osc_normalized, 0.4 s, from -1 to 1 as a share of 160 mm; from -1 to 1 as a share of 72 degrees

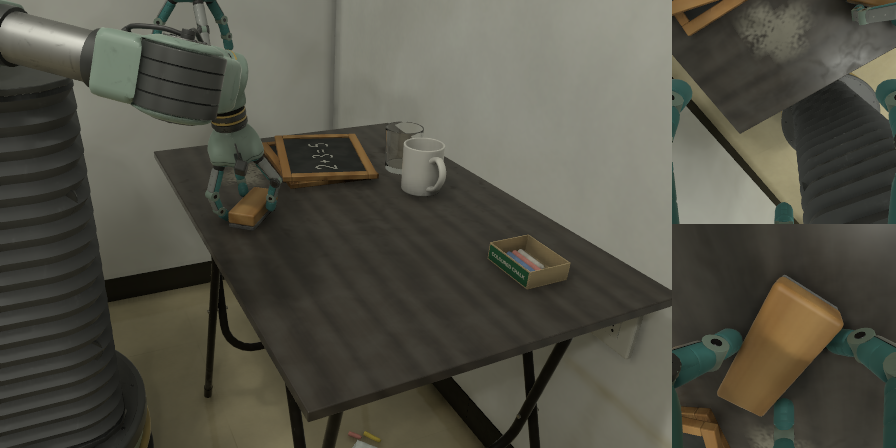R 477 -172 26, 17 6 -98, -77 64 -9, 72, tips 0 -44 147, 38 22 146, -38 22 146. L 451 37 251, 0 0 -100, 0 -100 0, 142, tips 0 82 147, 71 -41 147, -71 -41 147. Camera 204 -1155 499, 37 81 -45, 92 -40 3

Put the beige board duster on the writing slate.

[0.000, 0.000, 0.000, 0.000, 0.000, 0.000, 0.22, 0.000, 0.041, -0.010, -0.032, -0.026, -0.011, 0.032, -0.020, -0.011, 0.000, 0.000, 0.000, 0.000, 0.000, 0.000, -1.00, 0.000, 0.000, 0.000, 0.000, 0.000, 0.000, 0.000, 0.000, 0.000]
